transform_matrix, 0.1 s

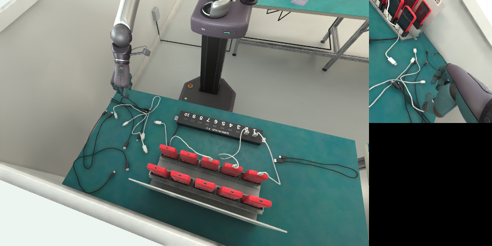R 564 -283 132, 11 -11 -99, 97 22 8, 12, tips 17 28 106, 17 67 107, 6 43 74, -10 41 65, -21 39 59. Base. Camera 937 137 754, -42 -18 -89, -29 96 -6
matrix: -0.211 0.972 0.106 0.564 0.969 0.222 -0.111 -0.283 -0.132 0.079 -0.988 0.132; gripper: 0.012; thumb: 0.017 0.028 0.106; index: 0.017 0.067 0.107; middle: 0.006 0.043 0.074; ring: -0.010 0.041 0.065; little: -0.021 0.039 0.059
base: 0.000 0.000 0.000

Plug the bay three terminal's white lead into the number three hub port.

matrix: -0.147 0.982 0.117 0.589 0.955 0.172 -0.242 -0.219 -0.258 0.077 -0.963 0.125; thumb: 0.017 0.027 0.106; index: 0.017 0.067 0.108; middle: 0.007 0.043 0.074; ring: -0.010 0.041 0.066
